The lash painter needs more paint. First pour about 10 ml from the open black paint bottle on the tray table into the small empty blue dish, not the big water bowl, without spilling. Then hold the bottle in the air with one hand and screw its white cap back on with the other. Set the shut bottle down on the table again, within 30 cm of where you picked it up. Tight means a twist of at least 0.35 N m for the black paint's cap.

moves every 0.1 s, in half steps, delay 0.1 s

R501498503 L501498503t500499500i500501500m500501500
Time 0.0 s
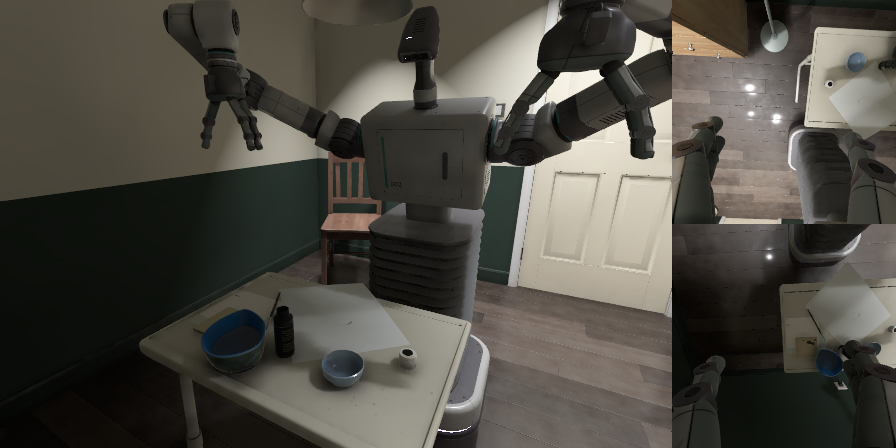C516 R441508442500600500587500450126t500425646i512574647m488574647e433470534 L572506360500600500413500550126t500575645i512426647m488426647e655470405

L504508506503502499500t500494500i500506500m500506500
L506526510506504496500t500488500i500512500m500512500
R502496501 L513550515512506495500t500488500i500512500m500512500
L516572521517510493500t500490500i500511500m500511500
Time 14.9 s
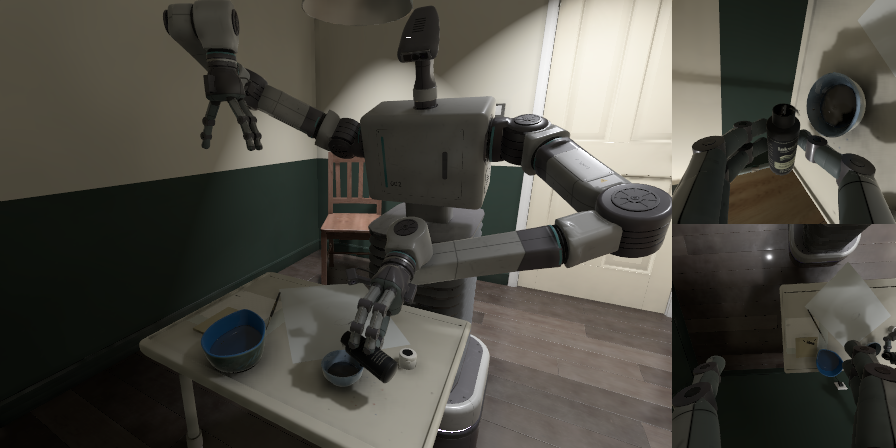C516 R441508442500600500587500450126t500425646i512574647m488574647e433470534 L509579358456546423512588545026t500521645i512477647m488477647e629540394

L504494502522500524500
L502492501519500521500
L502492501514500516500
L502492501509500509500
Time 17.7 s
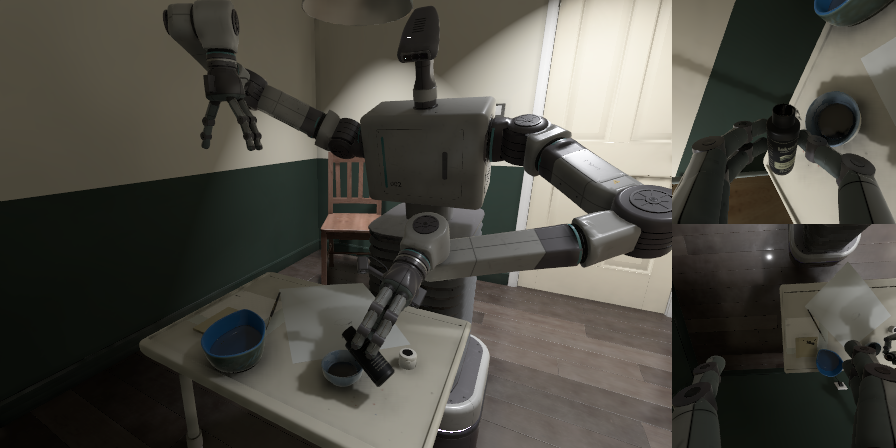C516 R441508442500600500587500450126t500425646i512574647m488574647e433470534 L509578358446550433494578563026t500521645i512477647m488477647e636540395

R504504500493482510500t500508500i500492500m500492500 L501494503504500504500
R504510500490472515500t500512500i500488500m500488500 L501492503505500507500
R505514498486466520500t500511500i500489500m500489500e488524514 L501492503507500508500
R505516498482460522500t500508499i500490499m500490499e486532520 L501492503509500509500
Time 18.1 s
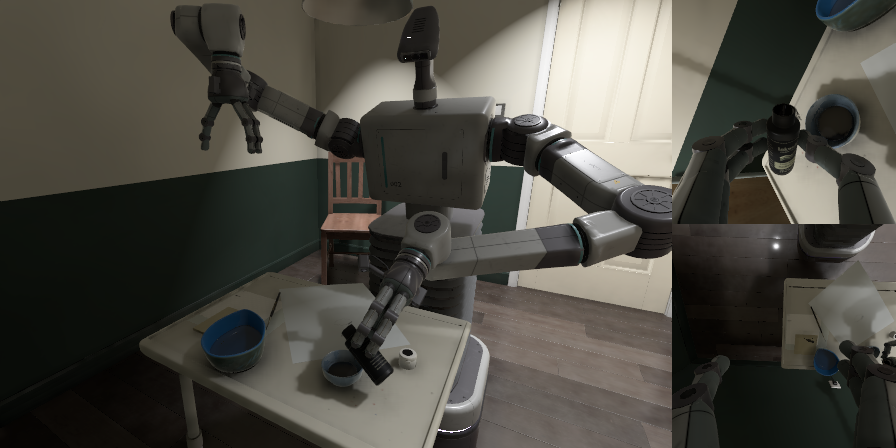C516 R441509441494600495592504461116t500433646i512566647m488566647e432471536 L508578359444550434492576565026t500521645i512477647m488477647e636541396

R504518497481456524500t500506500i500489500m500489500e488528528 L499490502510500512500
R503518499480454526500t500505500i500489500m500489500e488532532 L498490504513500513500
R504518500480454526500t500506500i500488500m500488500e487542531 L501488503513500515500
R504520500480454526500t500507500i500489500m500489500 L501488503513500515500
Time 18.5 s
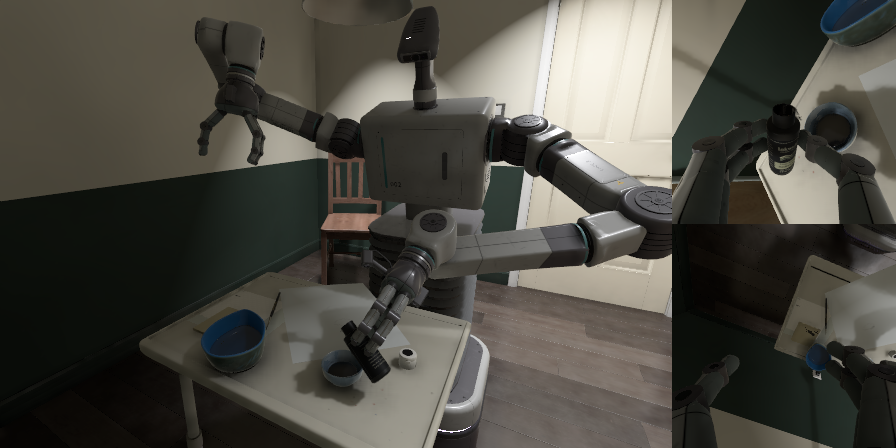C516 R441514440480595477598518491094t500442646i512553647m488553647e429478543 L508577359440551438486569571026t500521645i512477647m488477647e638541396

R504520497480454526500t500508500i500489500m500489500 L498488504514500516500e508496502
R504518497481456524500t500509500i500489500m500489500 L498488504514500516500
R504520497481454524500t500509500i500495500m500495500 L500488504515500514500
R503522499481454524500t500509500i500496500m500496500 L500490504515502514500
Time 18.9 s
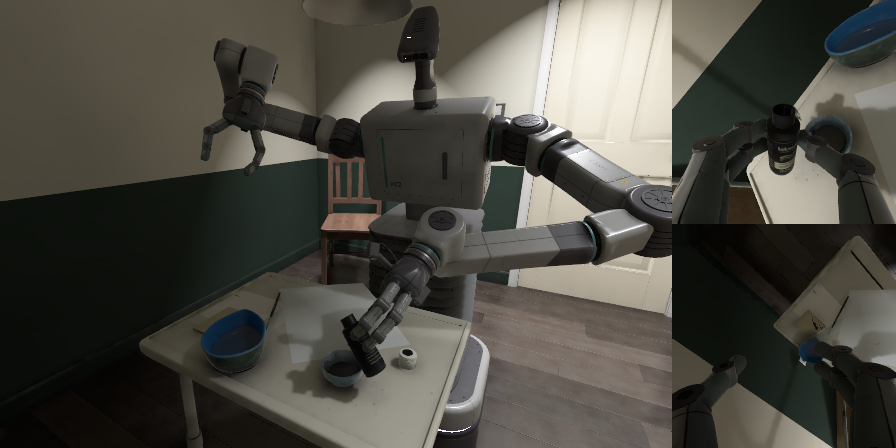C516 R441518439474586456591537520072t500451646i512539647m488539647e428487552 L507574360434549443478560577026t500521645i512477647m488477647e641540397

R501520498480454526500t500509500i500498500m500498500 L497486505513502515500
R503520499480456528500t500500499i500496500m500496500 L498488508513500515500
R507520499480456528500t500510498i500489498m500489498 L496488512515502514500
R511522501477458529500t500504500i500499500m500499500 L494488517515504514500
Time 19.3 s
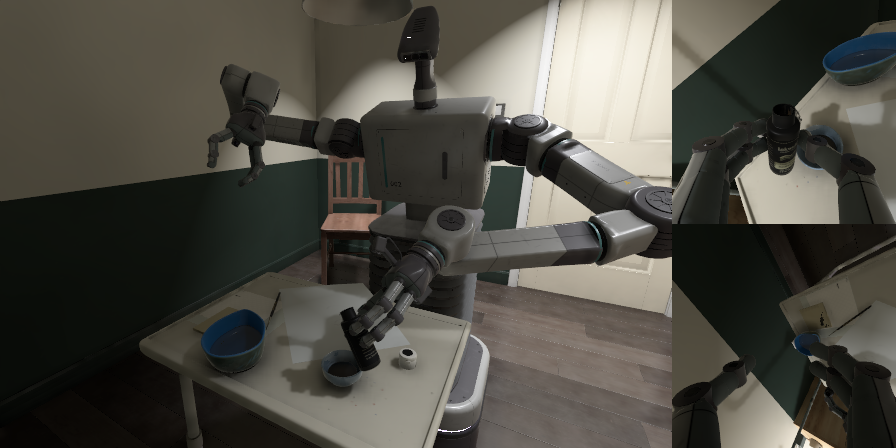C516 R441523437477573436570558541058t500460646i512535647m488535647e429498564 L506572361429548449473548583026t500521645i512477647m488477647e644542398

R514522503474462530500t500512499i500494499m500494499 L492486525513504513500
R518524504473464531500t500500501i500505501m500505501 L489486535513506513500
R520524505471466535500 L484482541513508513500e498502499
R524524505470470534500 L483484543511508510500
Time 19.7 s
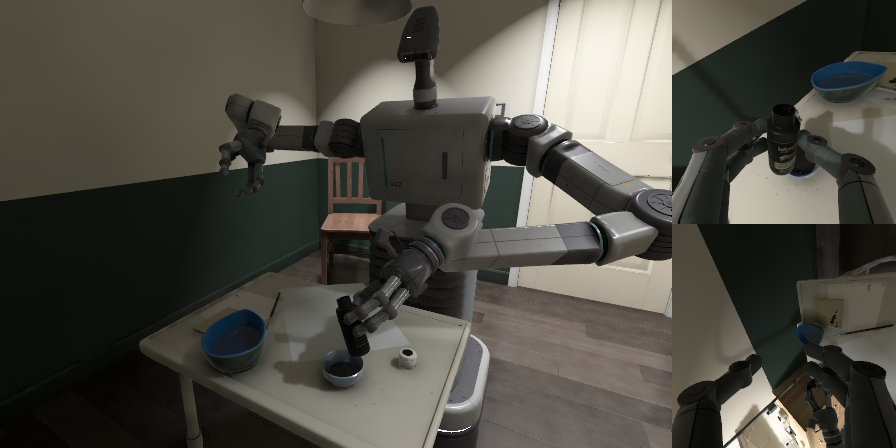C516 R444528437484555418541579545045t500468645i512530646m488530646e433509576 L504570367422546457471535589026t500521645i512477647m488477647e645543399

R528524507470470534500t500498500e530538539 L483486547508510506500
R530524508469470536500 L482486549509510504500
R528520507468474533500 L483486547507510504500
R522518504474480525500 L488488538504508504500
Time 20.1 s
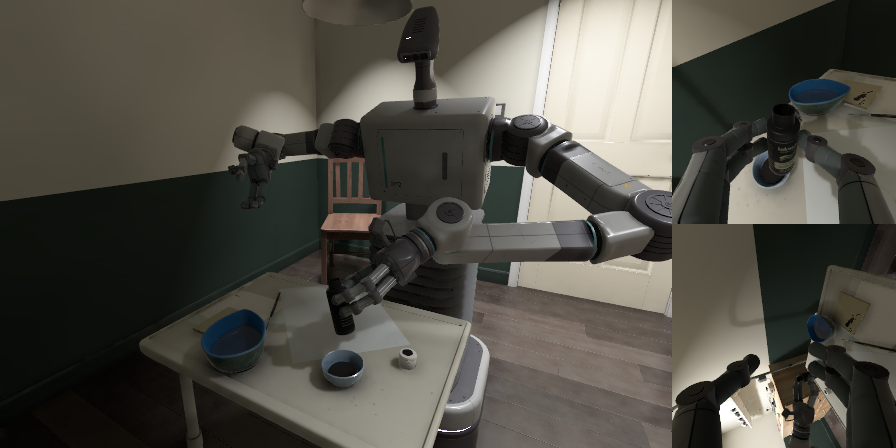C516 R449534438493531405508595531053t500464646i512535647m488535647e440517587 L500568377417544466476527593026t500521645i512477647m488477647e644544399

R516512504482484518500 L491492527504506504500
R513508502486488515500 L494494521504506502500
R513508502486490515500 L494494521504504502500
R513508504485488517500 L493492523503504504500
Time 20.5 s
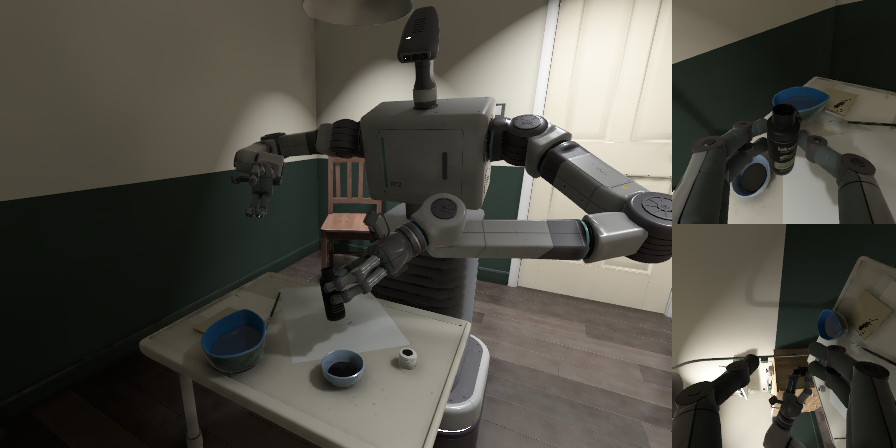C516 R453537439501516401490598516053t500464645i512535647m488535647e442516589 L497566383414543472480523595026t500521645i512477647m488477647e643544399

R518514504479482523500e481460479 L490490533504506504500e496504500
R527522504473476531500 L486488542506510505500e487498496
R531528504473476540500 L483488547507510504500
R531530504475480546500 L481488551509510504500
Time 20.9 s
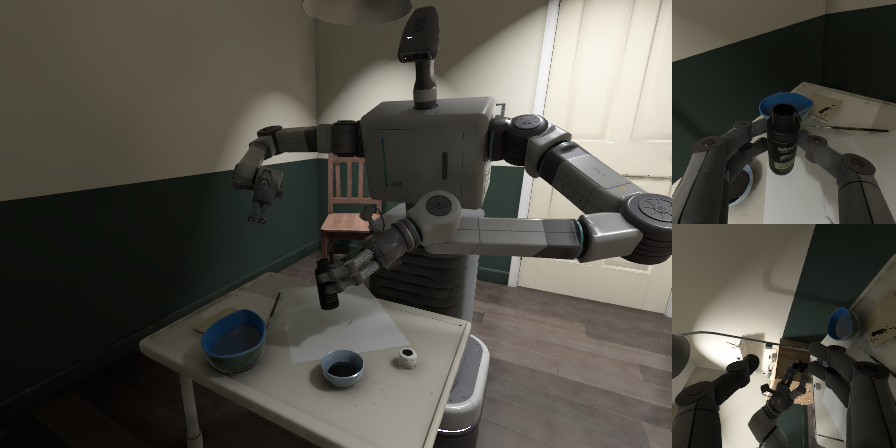C516 R457541439513501401471596498053t500464645i512535647m488535647e439511587 L494564390412542477484519597026t500521645i512477647m488477647e641545399

R530530503479486547500 L481484551508510506500
R531532504481492551500 L482486549508510506500
R532532503487496554500 L482486549508510506500
R532532503490502555500 L483486552506510505500
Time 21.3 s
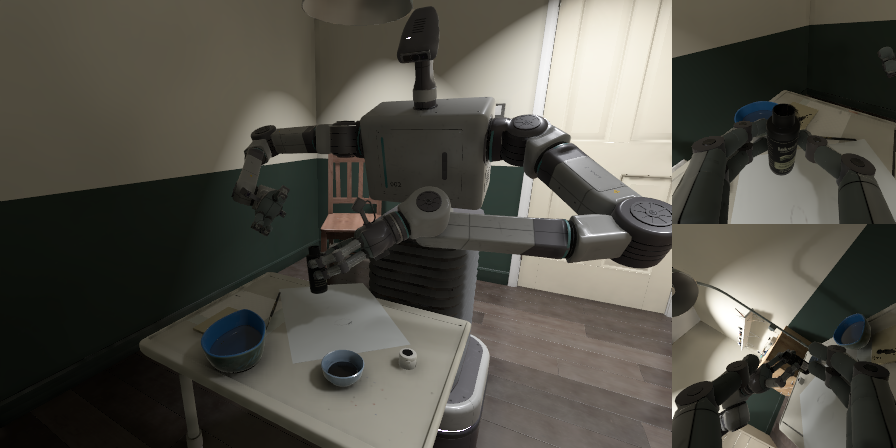C516 R464548440525492403441578478053t500464645i512535647m488535647e436511581 L490562401409540487491513599026t500521645i512477647m488477647e638547399

R530532502491506554500 L485488548506510505500e481502497
R530534502493508555500 L484488546506510505500
R531534500493508555500 L484488541507510504500
R530532502493508555500 L488490538507508504500
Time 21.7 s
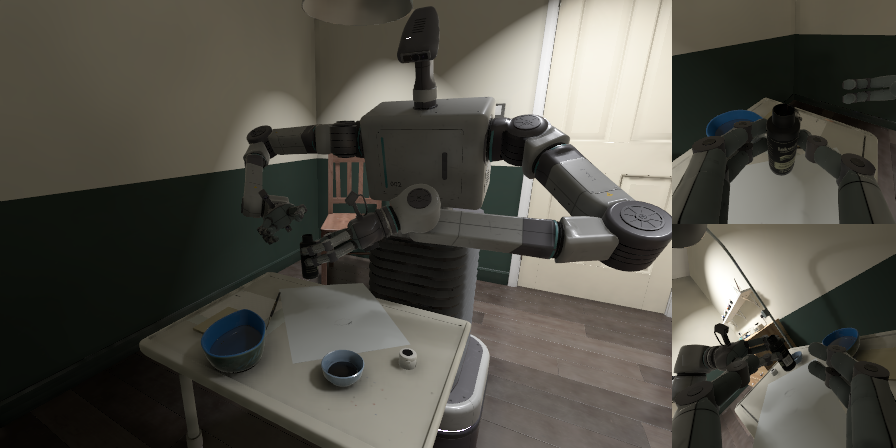C516 R470556440524496403414546477053t500464645i512535647m488535647e433512576 L485560412407536495498507600026t500521645i512477647m488477647e634549399

R528530503493508550500 L491490531504506504500
R526526502494506544500 L492492525503506504500
R520518501495504533500 L494492521504504502500
R513512502497504523500 L497494514504502502500
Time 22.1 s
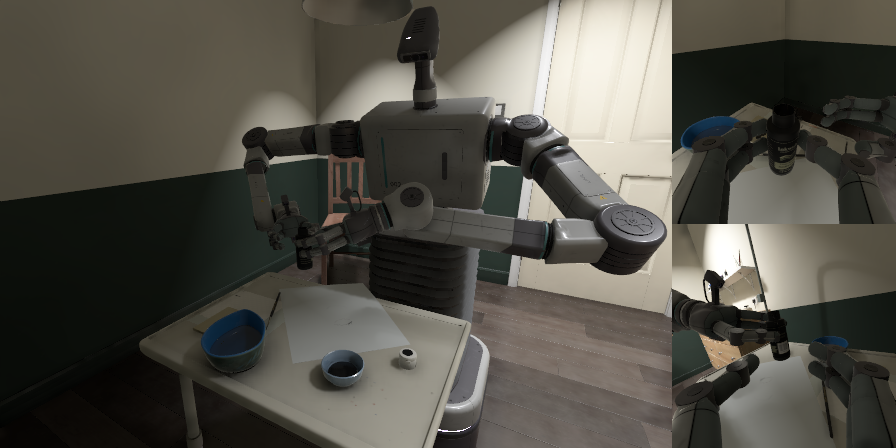C516 R476563440519500402402511481053t500464645i512535647m488535647e431514571 L483559420406534502503503600026t500521645i512477647m488477647e631550399

R508504502498502513500 L501494507
L501496503
L502496501
hold
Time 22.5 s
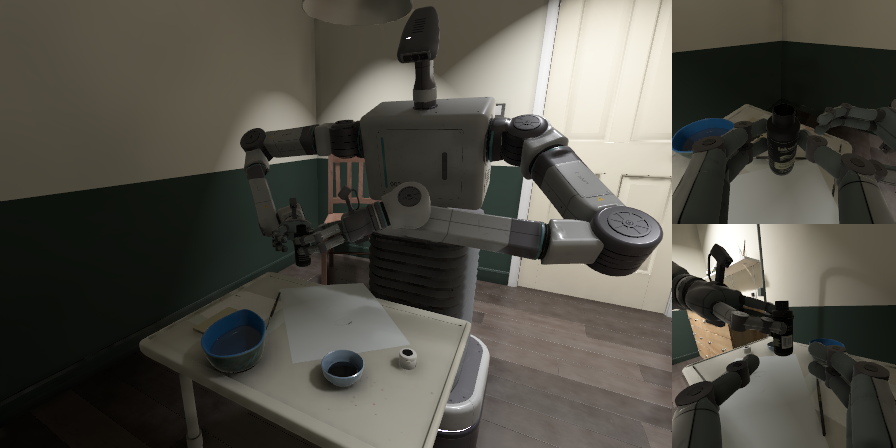C516 R477565440518500402402500482053t500464645i512535647m488535647e430515569 L482558421406534503504502600026t500521645i512477647m488477647e630551400

hold
hold
R502494501
R504494502
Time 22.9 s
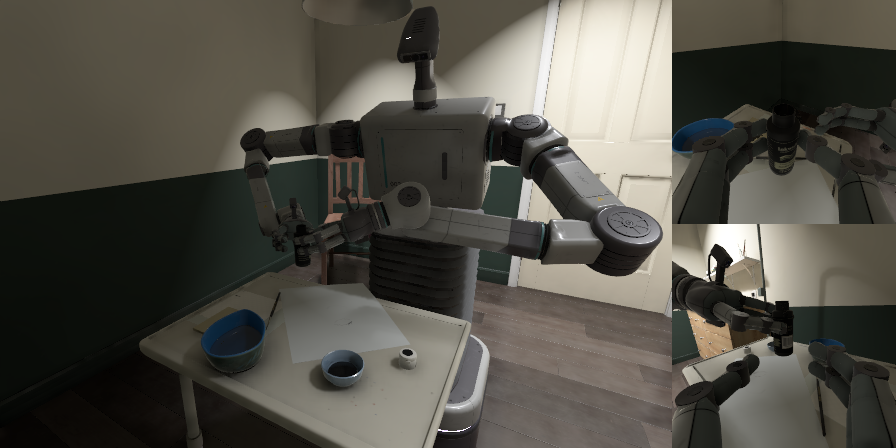C516 R477565440518500402402500482053t500464645i512535647m488535647e430515569 L482558421406534503504502600026t500521645i512477647m488477647e630551399

hold
hold
hold
R505496485
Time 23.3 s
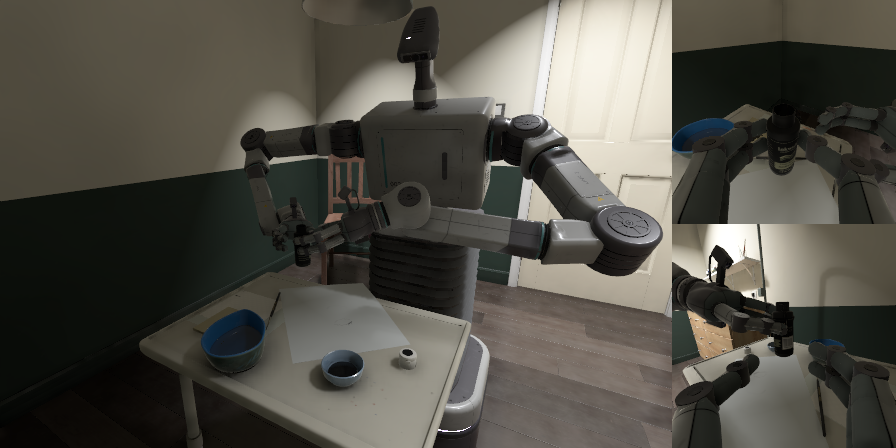C516 R477565440518500402402500482053t500464645i512535647m488535647e430515569 L482558421406534503504502600026t500521645i512477647m488477647e630551399

R509496469 L504496502499502502500
R510498458
R510498453
R512496453
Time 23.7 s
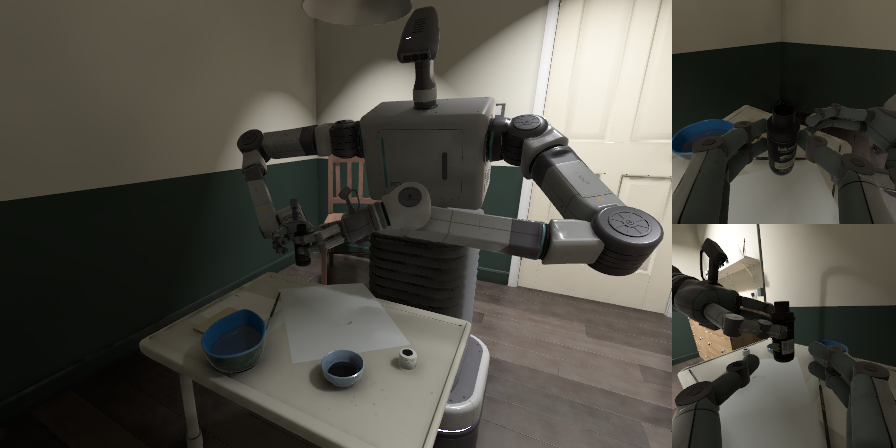C516 R478565434518500402402500482053t500464645i512535647m488535647e428516562 L482558422406533504505502600026t500521645i512477647m488477647e630551399

R511498454
R510498462
R506496474
R505496489
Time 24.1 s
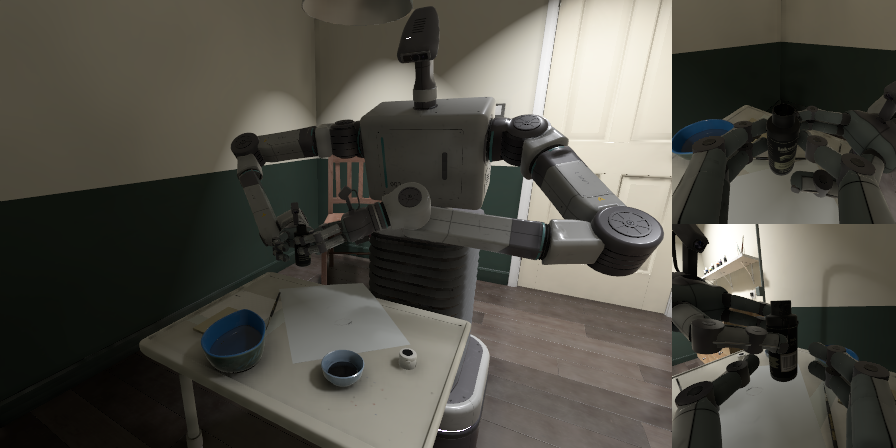C516 R480565424518500402402500482053t500464645i512535647m488535647e425519551 L482558421406533504505502600026t500521645i512477647m488477647e630551399

R504498497
hold
hold
hold
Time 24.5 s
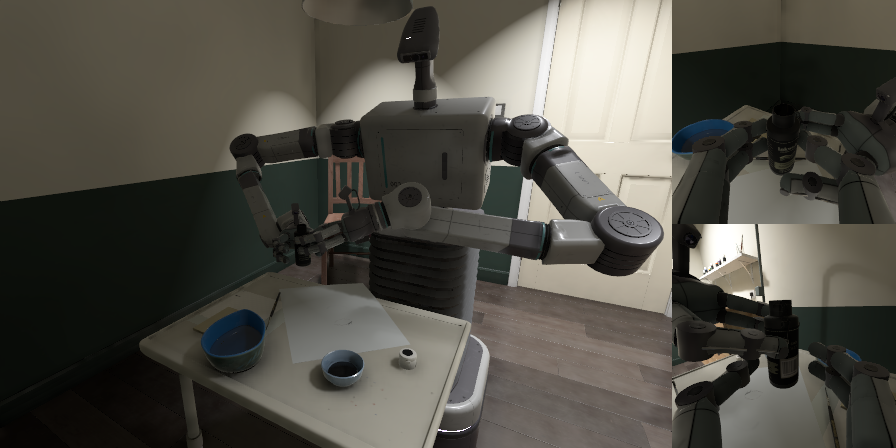C516 R481565423518500402402500482053t500464645i512535647m488535647e425519550 L482558422406533504505502600026t500521645i512477647m488477647e630551399

hold
R502496501
hold
Rt500502500i500497500m500497500
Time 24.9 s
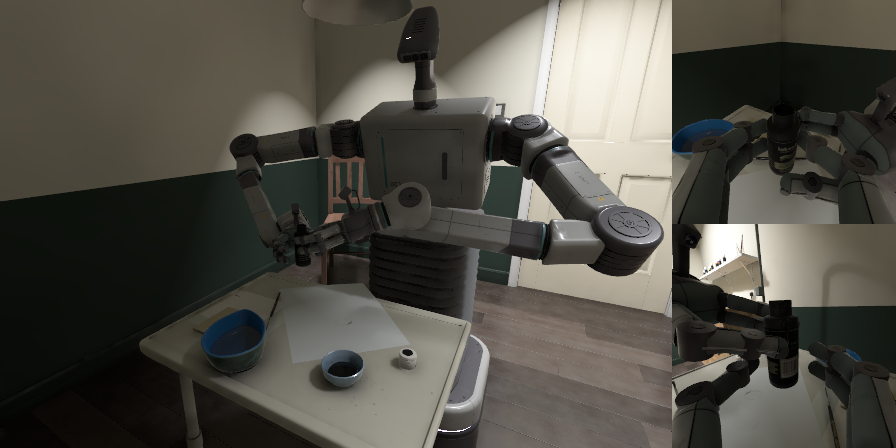C516 R481565423518500402402500482053t500464645i512535647m488535647e425519550 L482558421406533504505502600026t500521645i512477647m488477647e630551399

R501498503t500505500i500495500m500495500
Ri500495500m500495500
Rt500505500i500494500m500494500
Rt500505500i500494500m500494500
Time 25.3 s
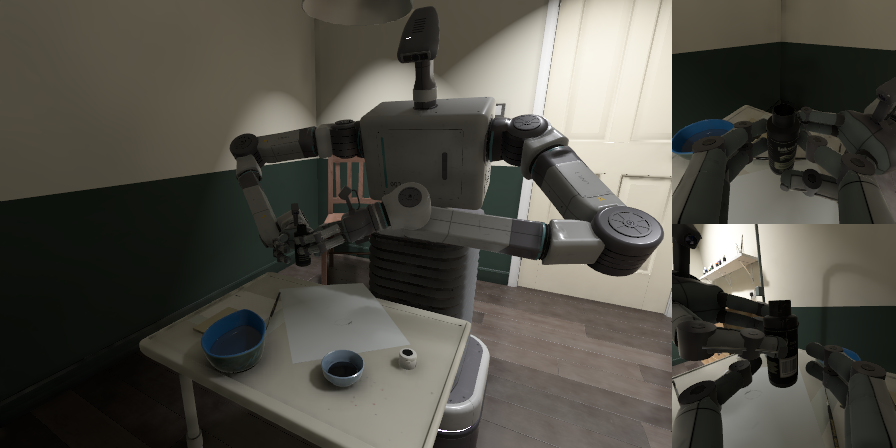C516 R480565423518500402402500482046t500468646i512531647m488531647e425519550 L482558421406533504505502600026t500521645i512477647m488477647e630551399

Rt500505500i500494500m500494500
Rt500505500i500494500m500494500
Rt500505500i500494500m500494500
Rt500505500i500494500m500494500
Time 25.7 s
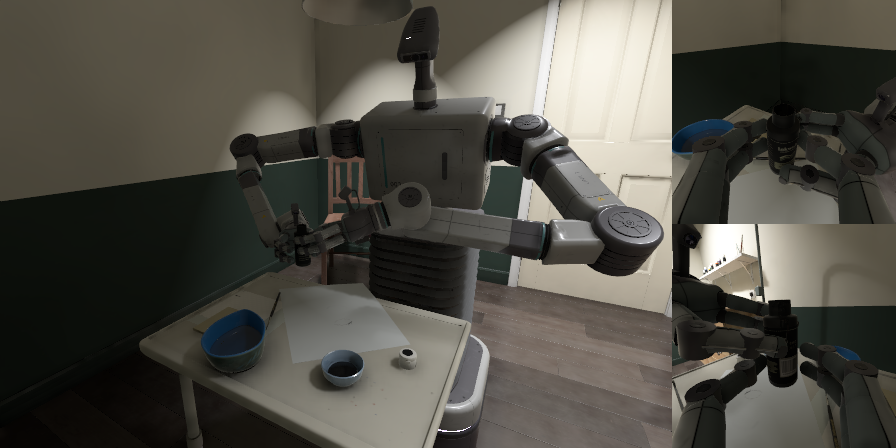C516 R480565423518500402402500482034t500473646i512524647m488524647e425519550 L482558422406533504505502600026t500521645i512477647m488477647e630551399

Rt500500499i500494500m500494500
Rt500510497i500492497m500492497
Rt500521492i500485494m500485494
Rt500532486i500478490m500478490
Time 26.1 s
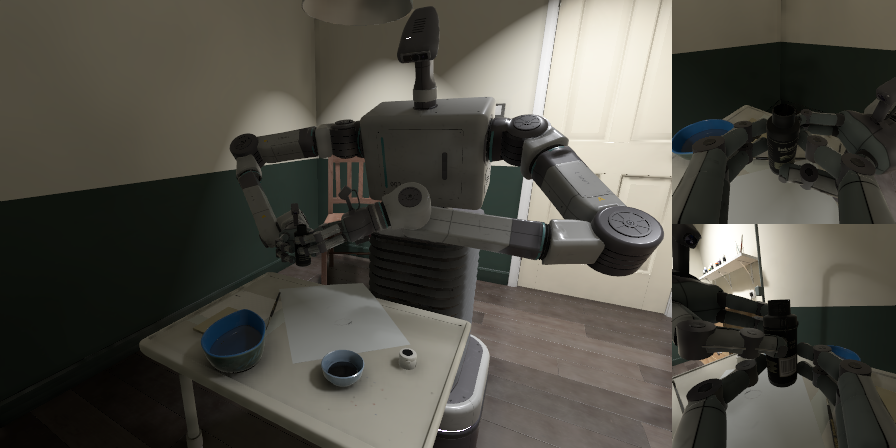C516 R480565423518500402402500482029t500474645i512520647m488520647e425519550 L482558422406533504505502600026t500521645i512477647m488477647e630551399

Rt500530486
Rt500530486i500478491m500478491
Rt500529487 L503496499499500502500
hold
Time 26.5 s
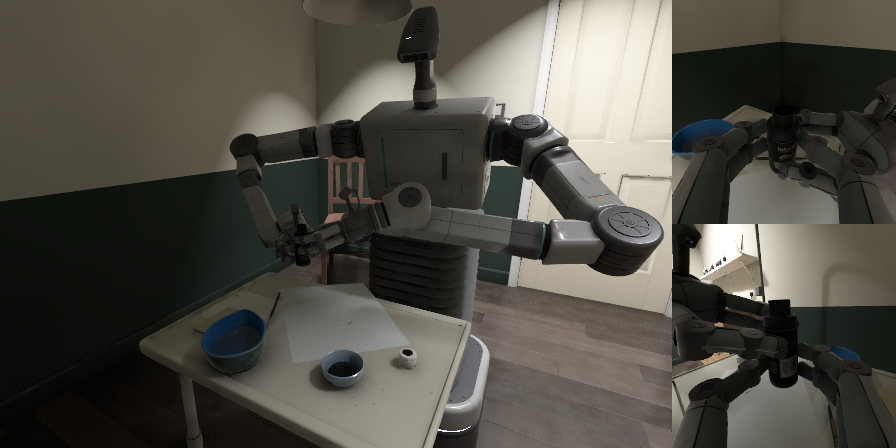C516 R480565423518500402402500482025t500477645i512520646m488520646e425519550 L482558422406533504505502600026t500521645i512477647m488477647e630551399

Lt500493498i500505499m500505499
Lt500499500i500501500m500501500
Lt500501500i500499500m500499500
Lt500501500i500498500m500498500
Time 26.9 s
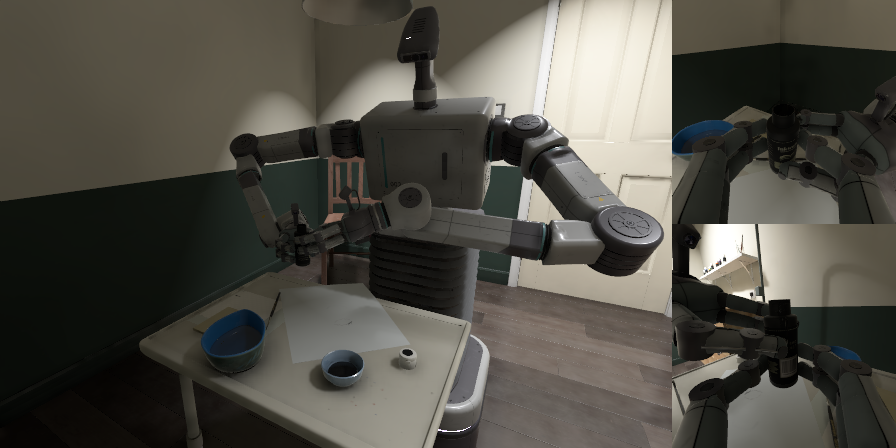C516 R480565423518500402402500482025t500477645i512520646m488520646e425519550 L482558421405532504505502600028t500522646i512477647m488477647e630551400

L504498502t500502500i500498500m500498500
Li500497500m500497500
Lt500509500i500493500m500493500
Lt500511499i500492499m500492499
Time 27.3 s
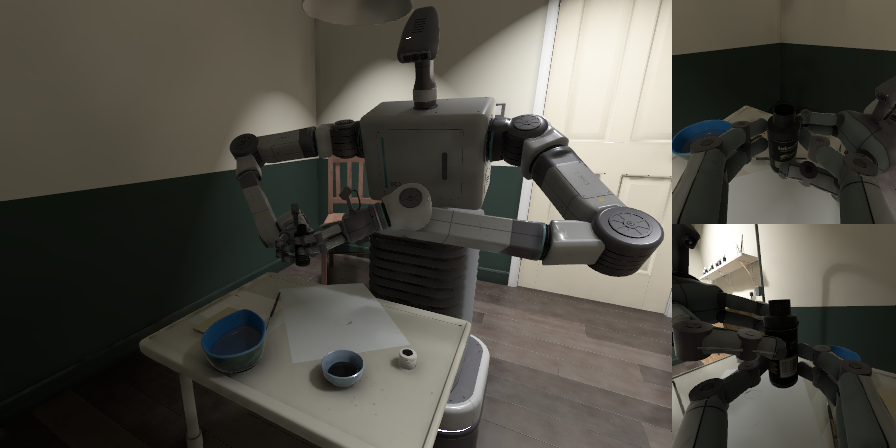C516 R480565423518500402402500482025t500477645i512520646m488520646e425519550 L482558421405532504505502600033t500524646i512474647m488475647e630551400

Lt500508499
Li500497500m500497500
Lt500501500i500499500
hold
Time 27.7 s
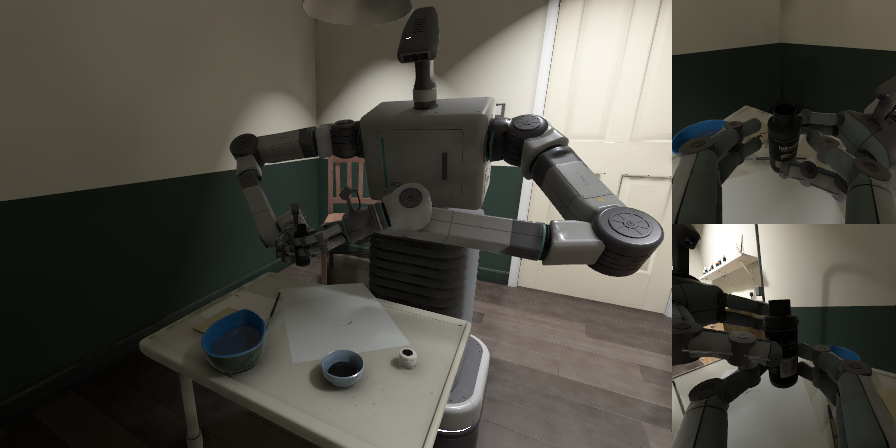C516 R480565423518500402402500482025t500477645i512520646m488520646e425519550 L482558421405532504505502600049t500534645i512467646m488467646e630551400

L511492501
L527484500
L550474494500500496500
L572470482500502487500e562418475
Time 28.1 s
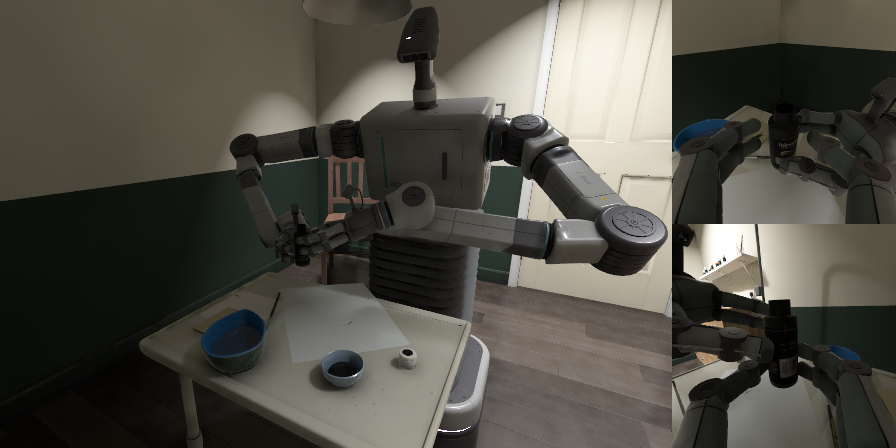C516 R480565423518500402402500482025t500477645i512520646m488520646e425519550 L485557421405532504505502600050t500534645i512467647m488467647e633550400

L576474468499504475500e560382465
L561486454499504462500e535372466
L547500445499504453500e510378471
L545508435497506447500
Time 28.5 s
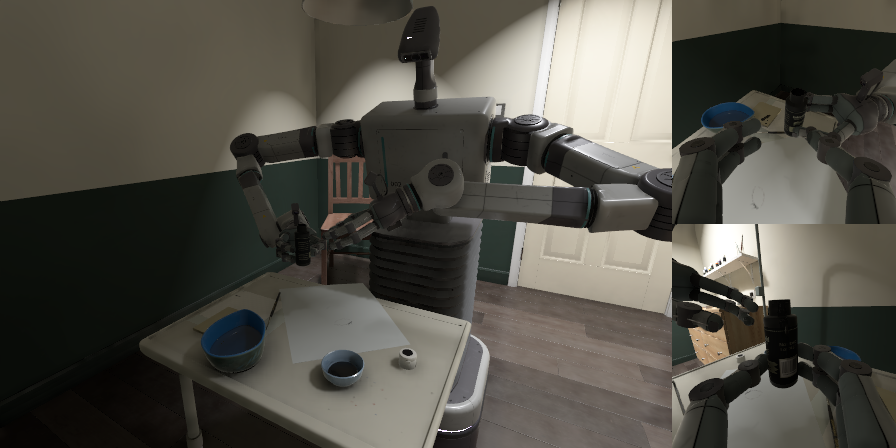C516 R481565423518500402402500482025t500477645i512520646m488520646e425519550 L499553414413549505507502600050t500534645i512467647m488467647e644529394

R501498503 L551522429495508442500
L554532422493510438500
L555542420493512438500
L553548419492514440500
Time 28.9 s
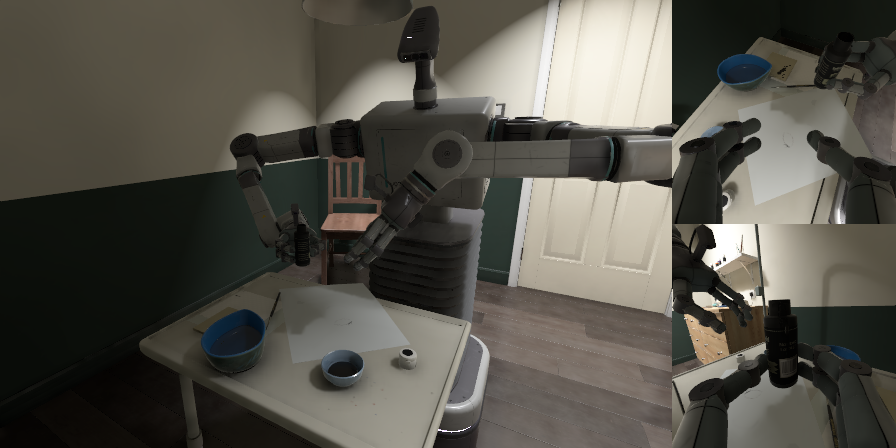C516 R480565423518500402402500482025t500477645i512520646m488520646e425519550 L510558398440580506513502599050t500534645i512467647m488467647e642510390

R502496501 L552550418490514444500e438476489
L547550423490512448500e436482490
L543546432490510453500e436490493
L533538447492508462500
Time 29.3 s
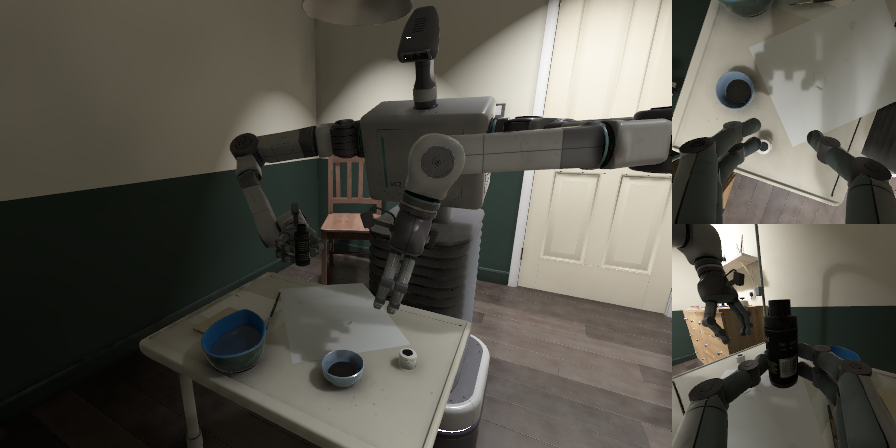C516 R480565423518500402402500482025t500477645i512520646m488520646e425519550 L522570380478598505524501597050t500534645i512467647m488467647e631504388

L523522462493506474500
L514512480495502487500
hold
hold
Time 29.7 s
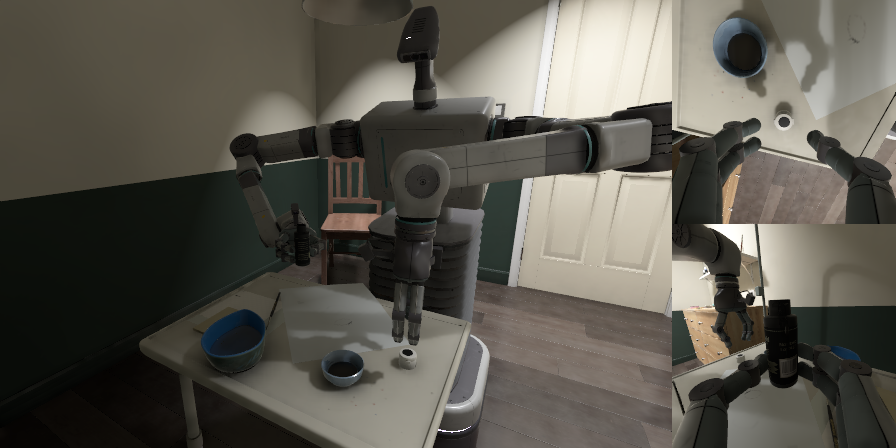C516 R480565423518500402402500482025t500477645i512520646m488520646e425519550 L527576371499600501528499596050t500534645i512467647m488467647e623504388

hold
hold
L503516504
L503536504
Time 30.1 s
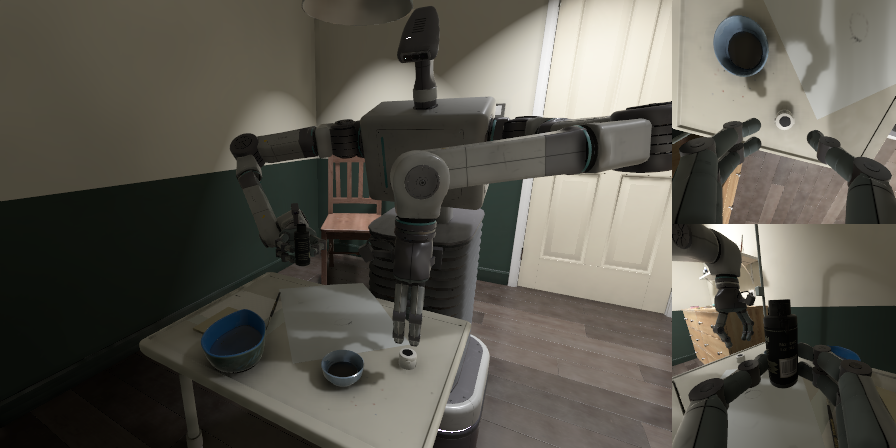C516 R480565423518500402402500482025t500477645i512520646m488520646e425519550 L527576371499600501528500596050t500534645i512467647m488467647e623504388

L504548502498500499500
L504552502
L501544503e487516500
L501532503
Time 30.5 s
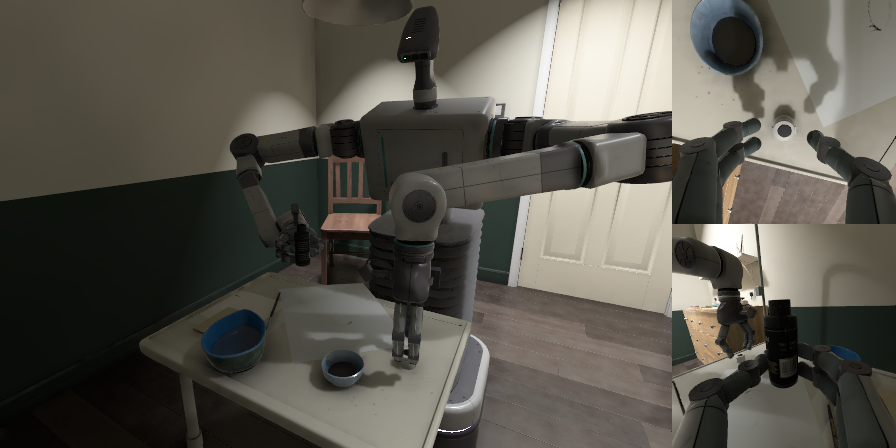C516 R480565423518500402402500482025t500477645i512520646m488520646e425519550 L528586372500600500528500596050t500534645i512467647m488467647e622509387

L502514501
hold
hold
hold
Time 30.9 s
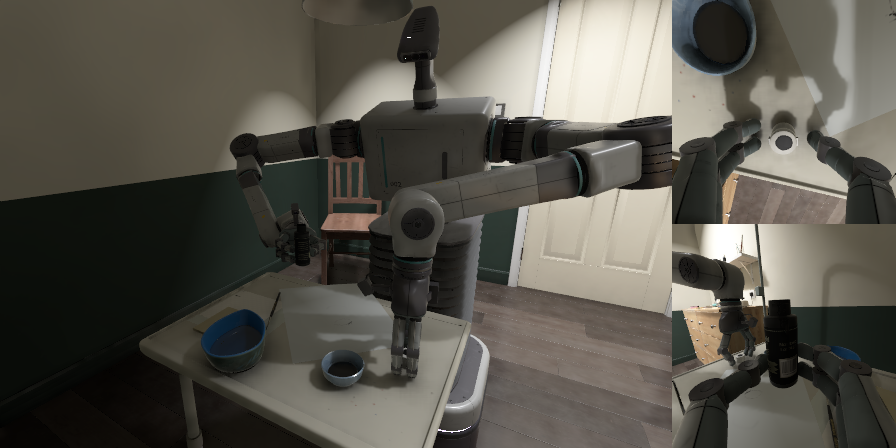C516 R480565423518500402402500482025t500477645i512520646m488520646e425519550 L528591372500600500528500596050t500534645i512467647m488467647e621510387

hold
Lt500495500i500505500m500506500
L504496502t500489500i500511500m500512500
Lt500488500i500512500m500512500
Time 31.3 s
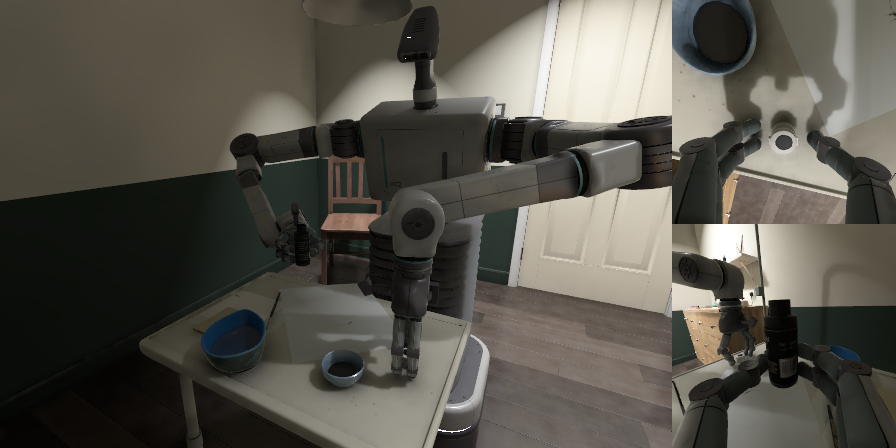C516 R480565423518500402402500482025t500477645i512520646m488520646e425519550 L528591372500600500528500596048t500533645i512468647m488468647e621510387

Lt500489500i500511500m500507500
Lt500493498i500506499m500506498
Lt500499500i500501500m500503500
Lt500497499i500503499m500503499
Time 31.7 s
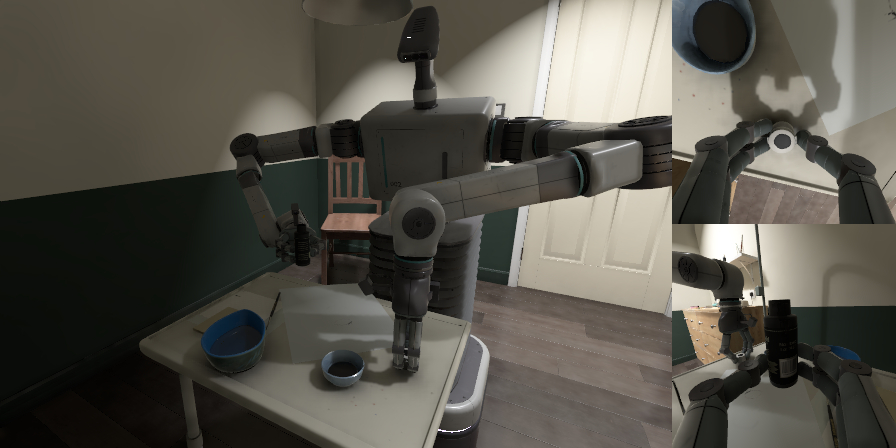C516 R480565423518500402402500482025t500477645i512520646m488520646e425519550 L528591372500600500528500596024t500520645i512480647m488479647e621510387

Lt500486496i500511497m500510497
Lt500476489i500518493m500518493
Lt500474487i500520492m500521492
Lt500478489i500518493
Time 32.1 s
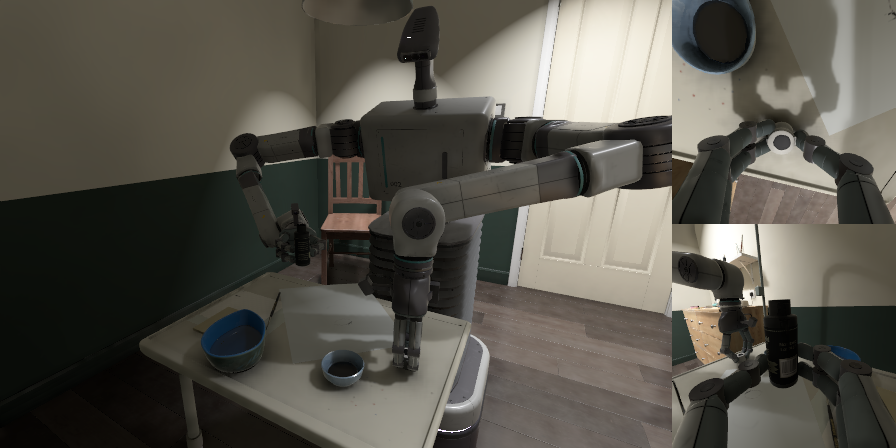C516 R480565423518500402402500482025t500477645i512520646m488520646e425519550 L528591372500600500528500596018t500517644i512483646m488481646e621510387

Lt500481491i500516494m500518493
Lt500482493i500515495m500517494
Lt500483493i500514495m500516494
Lt500484493
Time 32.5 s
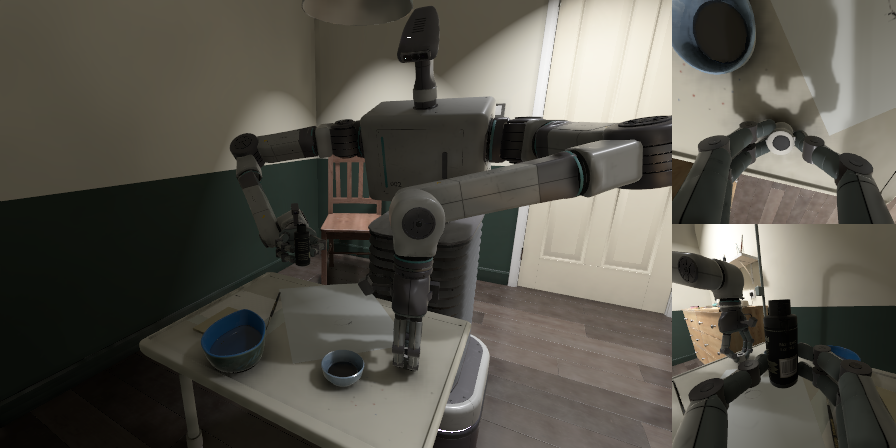C516 R480565423518500402402500482025t500477645i512520646m488520646e425519550 L528591372500600500528500596017t500517644i512483646m488481646e621510387

Lt500484494i500512496m500514496
Lt500485494i500511496m500513496
Lt500486494
Lt500487495i500510497m500512496
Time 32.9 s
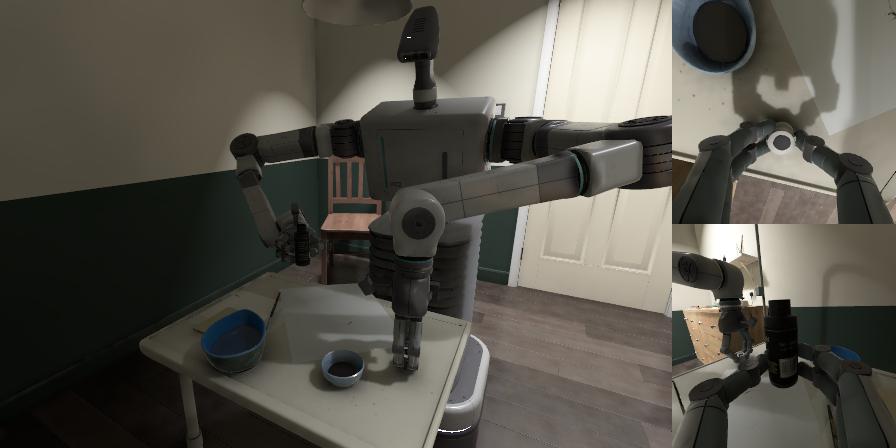C516 R480565423518500402402500482025t500477645i512520646m488520646e425519550 L528591372500600500528500596018t500517644i512483646m488481646e621510387

Lt500488495i500509497m500511496
Lt500489496
Li500508497m500510497
hold
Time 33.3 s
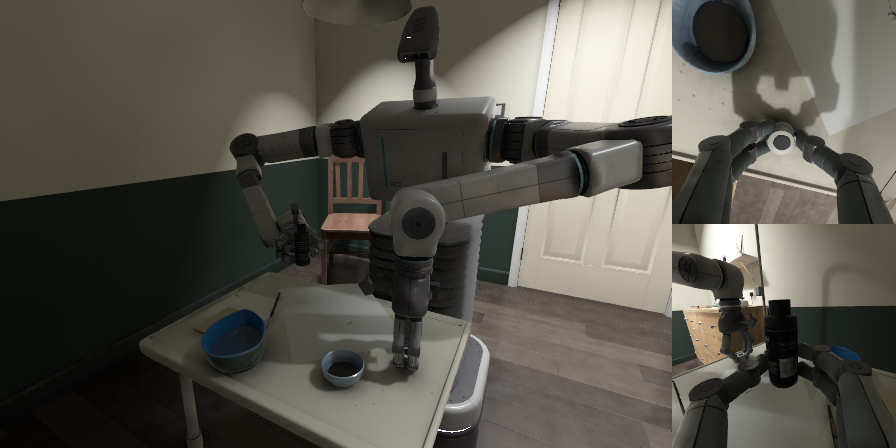C516 R480565423518500402402500482025t500477645i512520646m488520646e425519550 L528591372500600500528500596018t500517645i512483646m488481646e621510387

L502486501500498500500t500489496m500509497
L502468501500492500500t500490496
L498450513500484500500
L491436531500478500500
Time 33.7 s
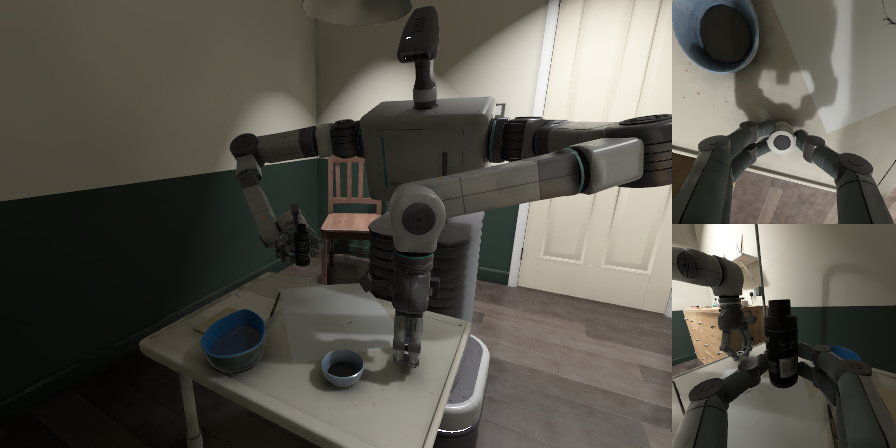C516 R480565423518500402402500482025t500477645i512520646m488520646e425519550 L528588372500600500526500597018t500518645i512483646m488481646e622509387

L484426550500474500500
L479424565500472500500e481466502
L478428572500472500500e477464502
L476424575500472500500e474464503
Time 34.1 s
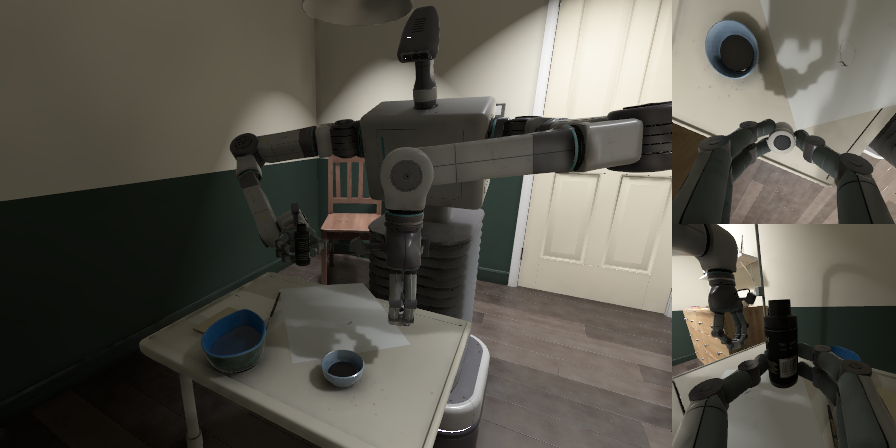C516 R480565423518500402402500482025t500477645i512520646m488520646e425519550 L524574382500600500507500600019t500518645i512483646m488481646e621503388

L476428575503472499500e469468505
L472424573502472501500
L467428571500470500500
L457432568500466500500
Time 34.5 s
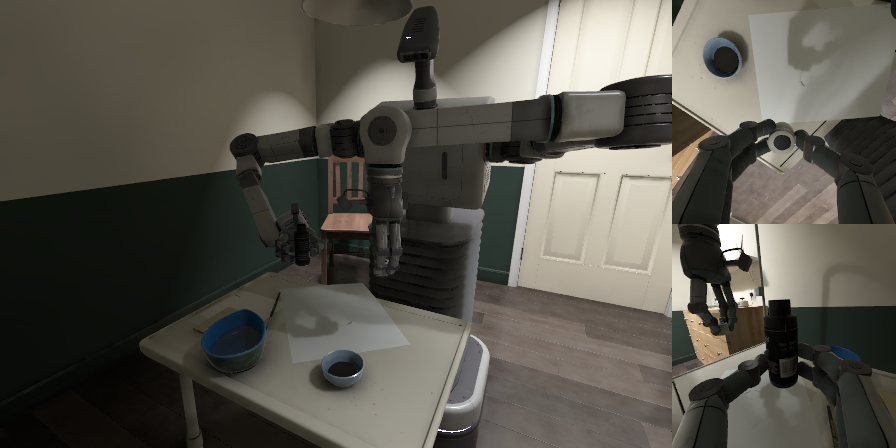C516 R480565423518500402402500482025t500477645i512520646m488520646e425519550 L519558398500600500486500599019t500518645i512483646m488481646e615495389

L446440560502464501500
L432446556502464501500e422468522
L424450549500462500500e412468530
L418456544500462500500e411472536
